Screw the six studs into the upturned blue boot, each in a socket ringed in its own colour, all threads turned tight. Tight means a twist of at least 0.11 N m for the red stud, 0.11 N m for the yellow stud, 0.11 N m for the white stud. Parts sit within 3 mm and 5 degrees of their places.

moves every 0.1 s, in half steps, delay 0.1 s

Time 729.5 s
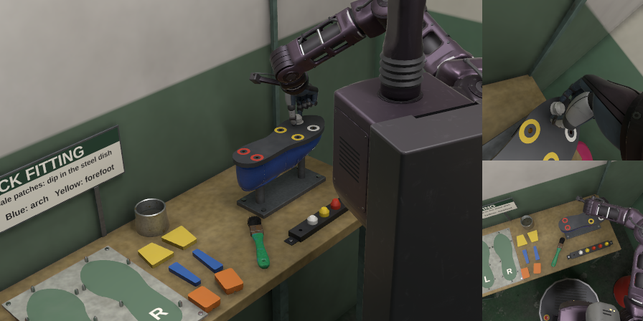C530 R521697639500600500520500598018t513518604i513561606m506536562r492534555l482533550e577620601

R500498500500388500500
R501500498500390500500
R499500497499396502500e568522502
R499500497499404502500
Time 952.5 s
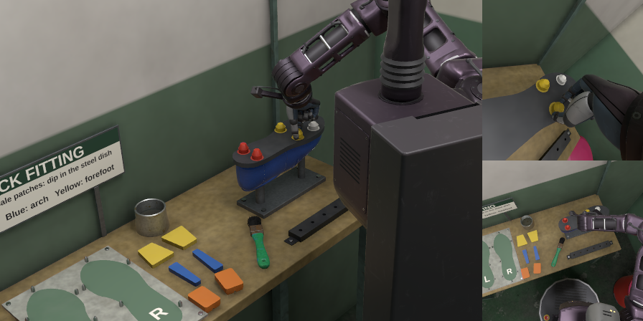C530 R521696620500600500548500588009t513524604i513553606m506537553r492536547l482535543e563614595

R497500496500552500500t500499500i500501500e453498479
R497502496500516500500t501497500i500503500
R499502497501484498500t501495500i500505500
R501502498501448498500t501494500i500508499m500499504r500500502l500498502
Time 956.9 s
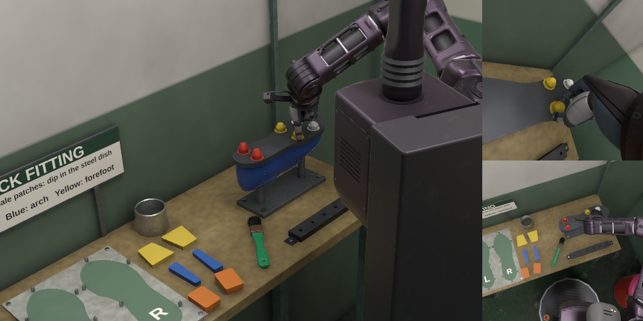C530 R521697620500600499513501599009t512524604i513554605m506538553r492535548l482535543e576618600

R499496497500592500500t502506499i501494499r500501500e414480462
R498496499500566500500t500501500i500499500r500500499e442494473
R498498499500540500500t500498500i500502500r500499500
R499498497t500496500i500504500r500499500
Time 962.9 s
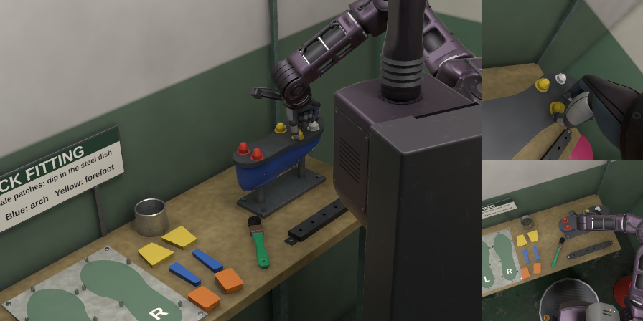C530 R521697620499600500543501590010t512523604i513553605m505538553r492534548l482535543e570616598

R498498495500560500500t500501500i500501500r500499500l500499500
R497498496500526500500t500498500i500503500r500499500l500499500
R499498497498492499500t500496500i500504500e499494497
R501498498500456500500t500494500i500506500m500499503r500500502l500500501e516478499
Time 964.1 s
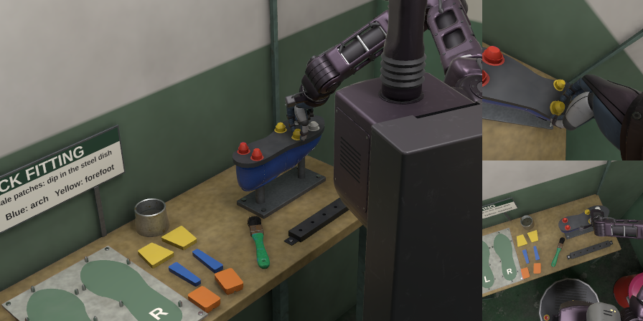C530 R521697620501600500450501587018t513518604i513561605m505536562r492534554l482533549e589618602

R499500497497402501500
R499500497499412502500
R498500499501426503500e510498498
R497500501502436501500e521540506
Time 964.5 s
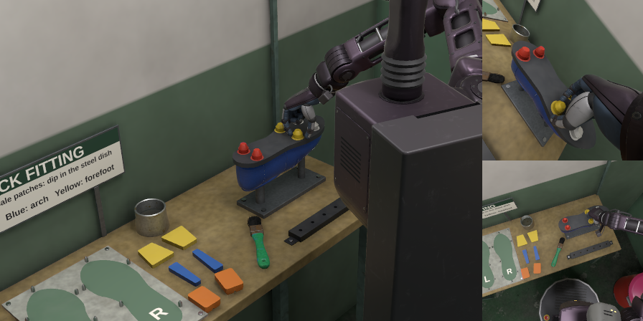C530 R521697619500600499408501539017t513518604i513561605m505536562r492534555l482533550e599620601

R497500501500434500500
R500500500500426500500
R499500497500414500500
R500500496500404500500
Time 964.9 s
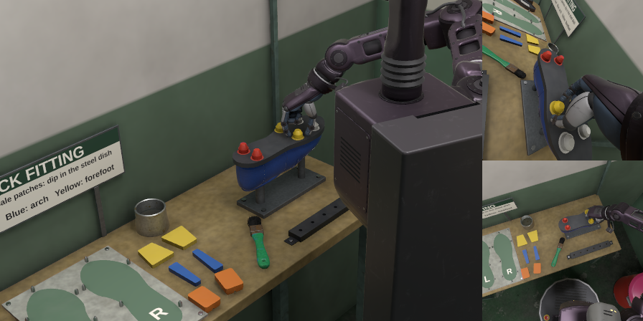C530 R521697620500600500400500493017t513518604i513561605m505536562r492534555l482533550e603631603

R498500495500398500500
R498500495499400502500t500504501i500495500e426526506
R497498496501422503500t500509501
R499498497502446501500t500504500i500494500
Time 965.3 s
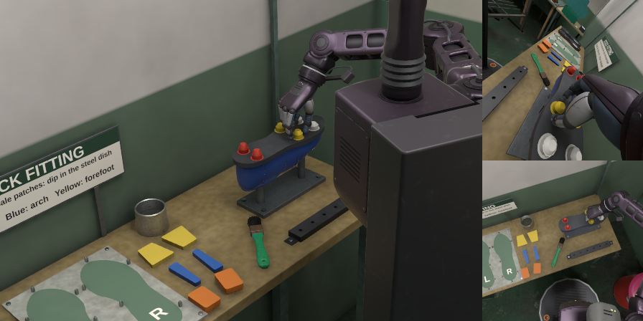C530 R521697620500600499426499433014t513520605i513558606m505536562r492534555l482533550e594642604

R499500497503472499500t500505500i500494500
Rt500504499i500496499
Rt500508497i501492497m500500498r500500498l500500498
Rt501512496i502489496m500500497
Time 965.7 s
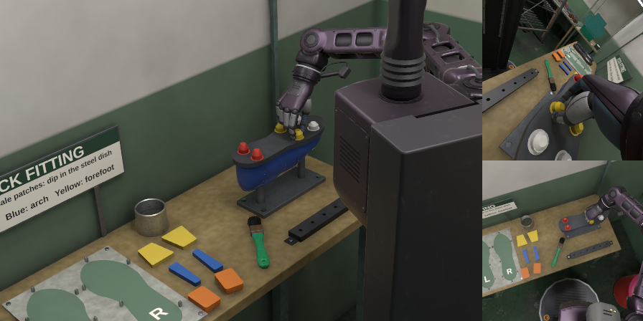C530 R521697620500600500439500421009t513524605i513555605m505536562r492534555l482533549e587642604

R499498497r500500498l501500498
R499498497500506500500t500512497i502489497m500500497r500500498l501501498
R499498497500520500500m500500497r500500498
R501498498500542500500r500500498l500500498
R501498498501568498500m500500497r500500498l500500498e561480499
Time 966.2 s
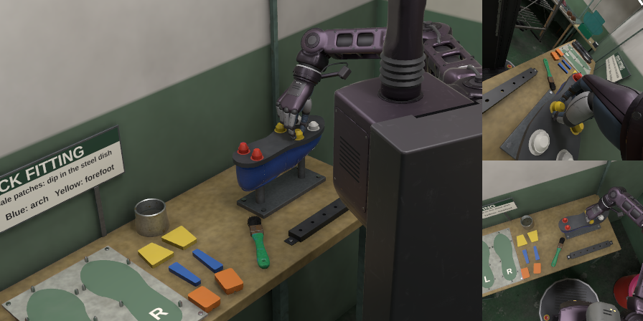C530 R521697620500600500435500424008t513525604i513554605m505536558r492534552l483534547e588642605

R499498497500590500500
R499498497500598500500t502511497m500500497r500500498l500500498e562452493
R499498497500596500500
R498500499500586500500
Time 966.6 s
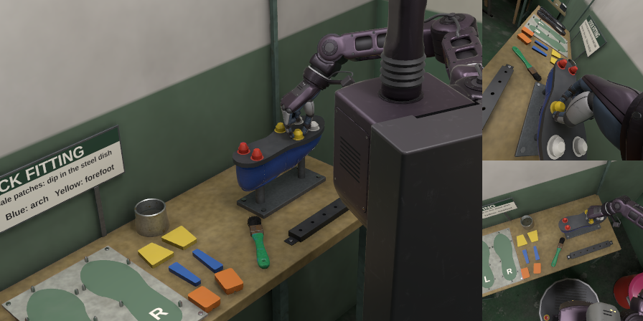C530 R521697620500600500405500470008t512525604i513555605m506536555r492534550l482534545e601637604

R498500499500576500500m500501499r500501498l500501499e487408487
R499498497500568500500e473416487
R500500496500560500500e486460493
R500500496498568499500e505512503
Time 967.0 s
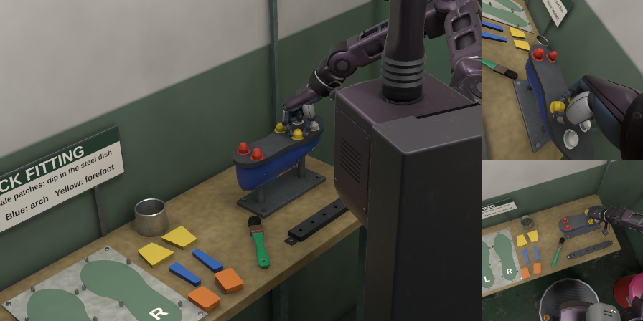C530 R521697620501600500404501528008t512525604i513555605m505537553r492535547l482534543e599619601

R501500498500586500500
R500500500502602501500t504510497m500501500r500501499
R498500499502608501500e455522509
R498498499500612500500e424504505
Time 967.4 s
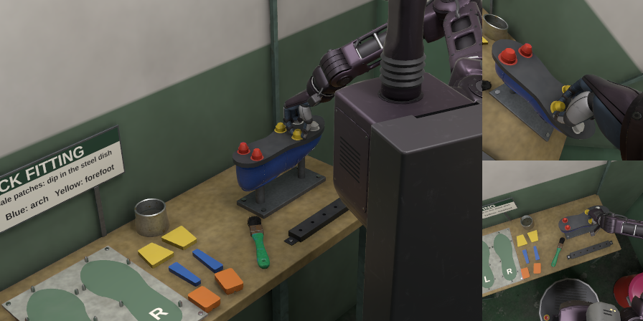C530 R521697620500600499436500577008t513526604i513555605m505538553r492536547l482535543e597625603

R498498499501614498500e403480497
R497500496501616498500e377456482
R499500497501616498500e370438465
R499498497501614498500e376450457
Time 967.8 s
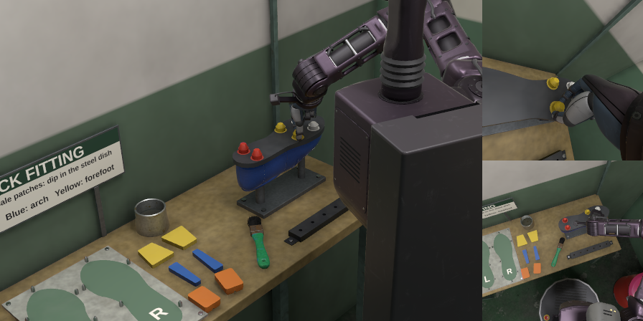C530 R521697620500600500509500600009t514525604i514554605m505538553r492536547l482535543e574617600

R499498497501606498500i501490497e396470458
R499498497500584500500t500505499i500496499e425488467
R499498497500556500500t500499500i500501500e453496479
R501498498500520500500t500497500i500503500
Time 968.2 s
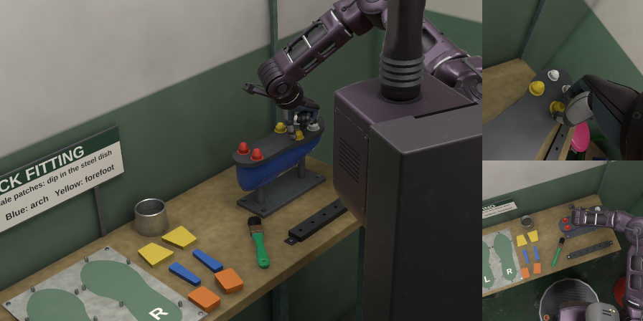C530 R521697620500600500568500573010t513524604i513555605m505538553r492536547l482535543e558614593

R499498497500488500500t500496500i500504500
R501498498500452500500t500495500i500505500m500499503r500499502l500499502e521478499
R501498498500424500500m500500505r500498505l500499504
R502500496500402500500m500500505r500499504e578496527
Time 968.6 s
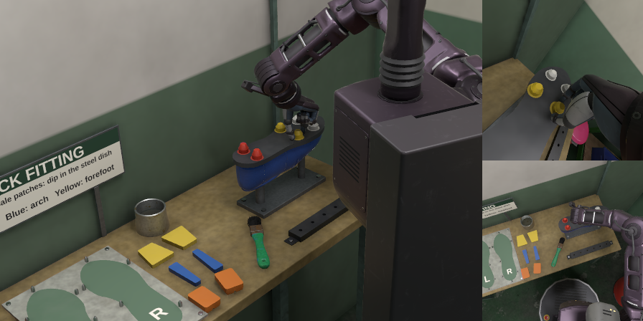C530 R521697620500600500562500579016t513520605i513559605m505538554r492536547l482534543e559612593

R500500496499392502500m500500505r500498503e608520542
R499500497499386502500m500499504r500500504l500500501e625540544
R498500499499386502500i499500500m500499503l500500501e630550535
R498498499502388501500m500499502r500500503l501499503e620552524
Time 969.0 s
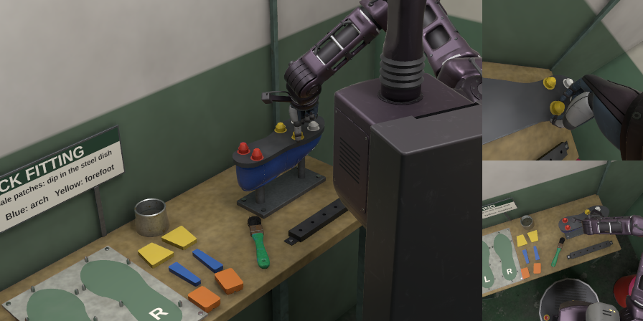C530 R521697620500600499495501600019t513518605i513561605m505537560r492533552l482533547e578614599

R501500498502390501500
R501500498500394500500e573520501
R499500497497402501500
R498500499499414502500
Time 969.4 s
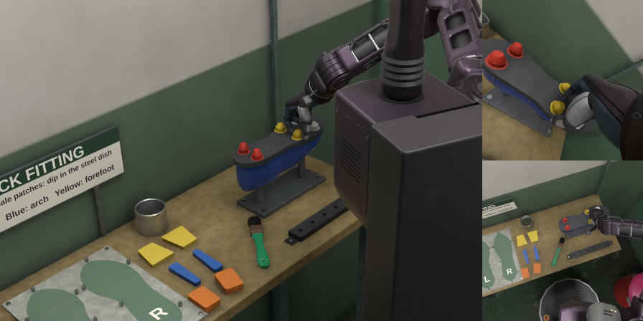C530 R521697619501600500422501562018t513518605i512561605m506536562r492533555l482532550e599620602

R497500501501432503500e505494498
R496498500502440501500e521538506
R498500499500436500500
R501500498500426500500
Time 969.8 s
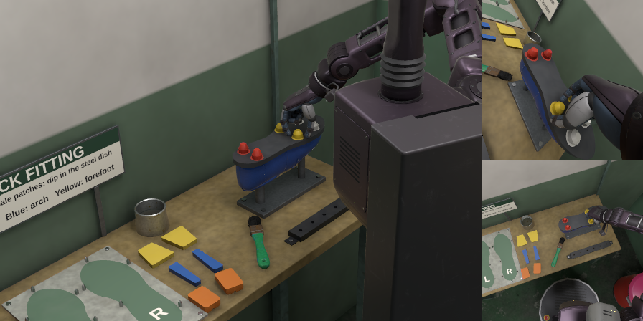C530 R520697620500600500402500519018t513518605i512561605m506536562r492533555l482532550e602626602

R501500498500414500500
R500498496500402500500
R498498495499400502500
R496500496499402502500t500505500i500495500e426528506
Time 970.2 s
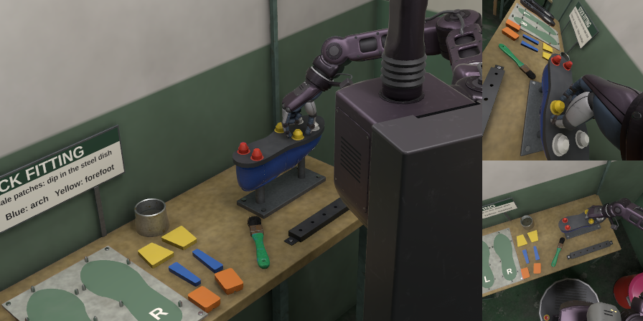C530 R521697620501600500405501469018t513518605i512561605m506536562r492533555l482532550e600638604

R497500496502422501500
R499498497502448501500t499505500i500495500
R502498496500484500500t499505500i500495500
R501498498501516498500t500504500i501495500
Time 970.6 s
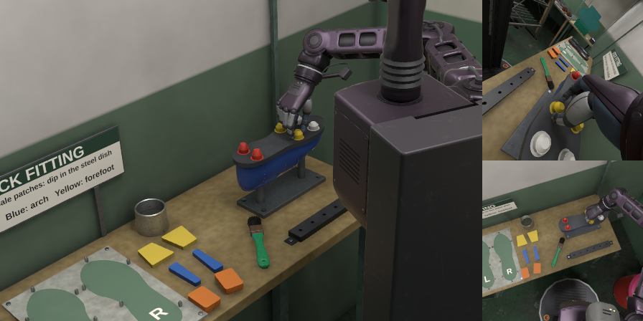C530 R521697620499600499436499423011t513522605i512556605m506536562r492533555l482532550e588642605

R501500498501554498500t500501500i500498500e547482501
R499500497501580498500t501505498i501494498r500501499
R501500498503596499500t501509497i501490497m500500498r500500498l500500498
R500500500502600501500t502511497i502488496m500500497r500500497e554442491
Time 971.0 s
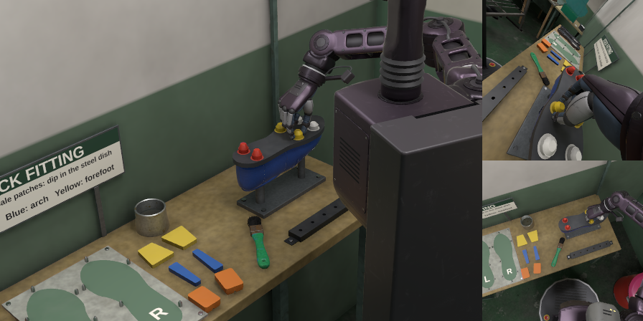C530 R521697620501600500412501453009t512524604i513555605m506536562r492534555l482532550e599638604

R498500499502594501500l501500498
R499500497499584502500m500500497r500500498l501500498
R499498497499572502500r500500498e476410486
R502498496500560500500m500500497r500500498l500500498e475432488
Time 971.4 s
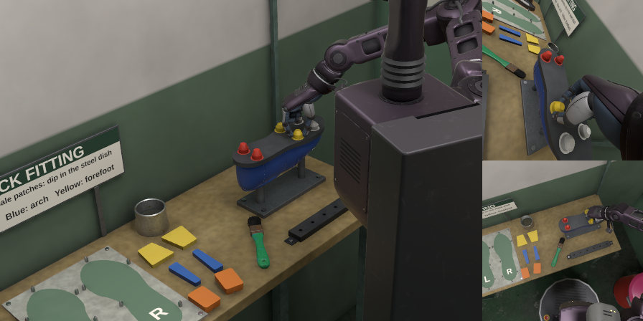C530 R521697620501600500400501507008t513524604i513554605m506536559r492533552l483533547e601626602

R500500496498558499500e493482496
R500500496498574499500m500500497r499500498l500500498
R501500498500592500500
R500498500502606501500
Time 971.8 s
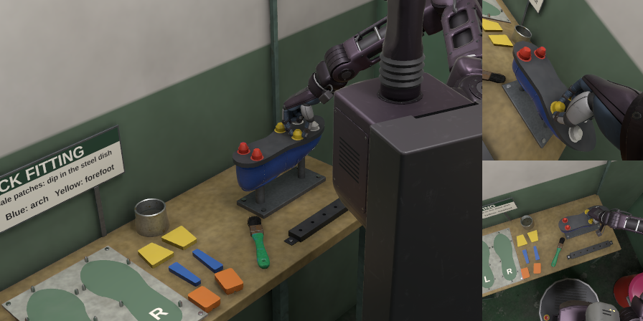C530 R521697620501600499417501556008t512525604i513555605m506536555r492533550l483533545e599621602

R498498499502610501500m500501498r500501498l500501499
R498498499503614499500e420502503
R499500497501614498500e392466489
R499498497501616498500e375446474
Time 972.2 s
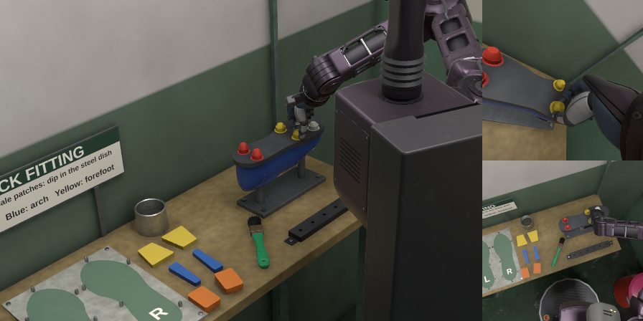C530 R521697620500600499468501595008t513525604i513554605m506537553r492534548l482533544e590624603

R499498497501616498500e376448463
R499498497501608498500e390466461
R499498497500596500500t501507498i500492498r500501500l500501499e408478461
R499498497502572501500t500502500i500498500l500501500e433488469
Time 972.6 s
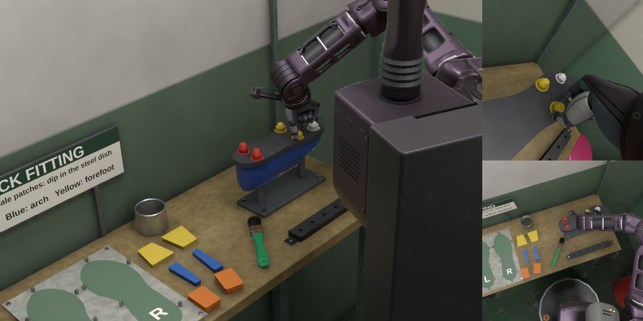C530 R521697620500600499551500586009t513524604i513554605m506537553r492534548l482534544e562614595

R499498497500546500500t500499500i500502500r500499500l500500501
R501498498500524500500t501497500i501503500r500499500l500499500
Rt501496500i501504500l500499500
Ri500503500
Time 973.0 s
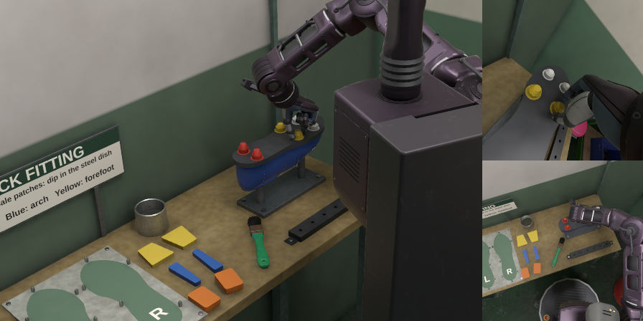C530 R521697620500600500574500567013t513522605i513557605m506537553r492534548l482534544e558614593

Rt500497500m500500502r500500501l501500501
Ri500501500m500499505r500500503l501499502
R499500497500490500500i500501500m500499506r500499503l500499504
R499500497500478500500m500499506r500500505
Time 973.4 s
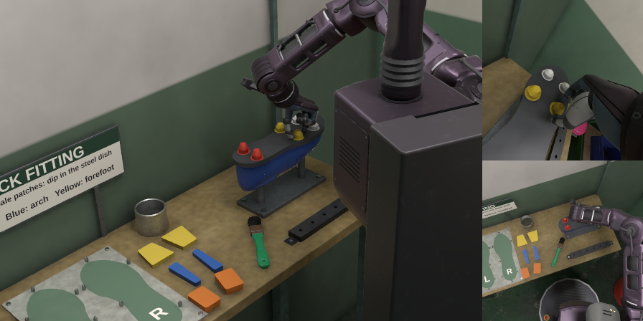C530 R521697620500600500574500567017t513518605i513559605m506537556r492533550l482533545e558614593

R499498497500454500500i499501500m500500504l500500502
R499498497500426500500l501500501
R500500496500404500500m500501502r500500502l501500501e572490522
R502500496500392500500l500500501e604518538
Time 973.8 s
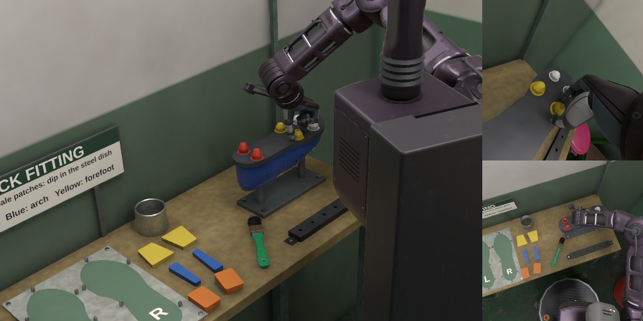C530 R520697620500600500551500586017t513518605i513560605m506536561r492533554l482532548e562611594

R501500498499388502500l500500501e620538542
R500498500499386502500l500500501e628550534
R498498499502388501500
R499500497502388501500e600534509
